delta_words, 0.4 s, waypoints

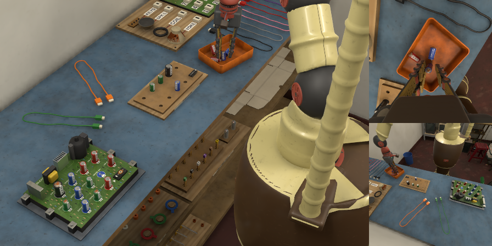R 160 1157 1602, -1 100 -1, 98 1 -18, 28. Camera 1961, 1 69 73, 100 -1 0

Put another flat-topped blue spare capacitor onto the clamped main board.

R left 10 up 48 near 11 tipaway 0
